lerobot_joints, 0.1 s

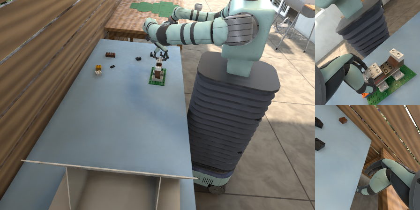R joints 16 57 -7 88 71 -64 24, 511 -462 832, 0 0 -100, 100 3 0, 42, tips 13 12 105, 18 66 106, 4 67 105. L joints 80 6 -75 53 140 -117 -62, 413 -45 844, 8 21 -97, 97 21 13, 17, tips 13 -18 91, 14 -58 92, 5 -38 53. Torso joints 260. Base. Camera 143 1051 1448, 17 -74 -65, -95 -29 9
{"right_j1.pos": 16.3, "right_j2.pos": 57.0, "right_j3.pos": -7.5, "right_j4.pos": 87.5, "right_j5.pos": 71.0, "right_j6.pos": -64.1, "right_j7.pos": 23.8, "right_grip.pos": 52, "right_thumb_x.pos": 12.8, "right_thumb_y.pos": 11.9, "right_thumb_z.pos": 104.5, "right_index_x.pos": 17.6, "right_index_y.pos": 66.4, "right_index_z.pos": 105.5, "right_middle_x.pos": 3.8, "right_middle_y.pos": 66.6, "right_middle_z.pos": 105.0, "left_j1.pos": 79.6, "left_j2.pos": 5.6, "left_j3.pos": -75.4, "left_j4.pos": 53.0, "left_j5.pos": 140.0, "left_j6.pos": -117.5, "left_j7.pos": -62.4, "left_grip.pos": 21, "left_thumb_x.pos": 13.1, "left_thumb_y.pos": -18.3, "left_thumb_z.pos": 91.5, "left_index_x.pos": 14.2, "left_index_y.pos": -57.6, "left_index_z.pos": 91.6, "left_middle_x.pos": 5.0, "left_middle_y.pos": -37.8, "left_middle_z.pos": 52.9, "t1.pos": 260.4, "forward.pos": 0.0, "left.pos": 0.0, "turn_left.pos": 0.0}

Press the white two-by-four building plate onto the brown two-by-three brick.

{"right_j1.pos": 16.3, "right_j2.pos": 57.0, "right_j3.pos": -7.5, "right_j4.pos": 87.5, "right_j5.pos": 71.0, "right_j6.pos": -64.1, "right_j7.pos": 23.8, "right_grip.pos": 53, "right_thumb_x.pos": 13.2, "right_thumb_y.pos": 11.4, "right_thumb_z.pos": 104.5, "right_index_x.pos": 17.6, "right_index_y.pos": 66.5, "right_index_z.pos": 105.5, "right_middle_x.pos": 3.8, "right_middle_y.pos": 66.6, "right_middle_z.pos": 104.9, "left_j1.pos": 79.4, "left_j2.pos": 5.1, "left_j3.pos": -75.4, "left_j4.pos": 52.0, "left_j5.pos": 139.4, "left_j6.pos": -117.3, "left_j7.pos": -63.1, "left_grip.pos": 2, "left_thumb_x.pos": 13.0, "left_thumb_y.pos": -24.1, "left_thumb_z.pos": 88.7, "left_index_x.pos": 15.3, "left_index_y.pos": -51.5, "left_index_z.pos": 89.8, "left_middle_x.pos": 5.0, "left_middle_y.pos": -37.9, "left_middle_z.pos": 52.9, "t1.pos": 260.4, "forward.pos": 0.0, "left.pos": 0.0, "turn_left.pos": 0.0}
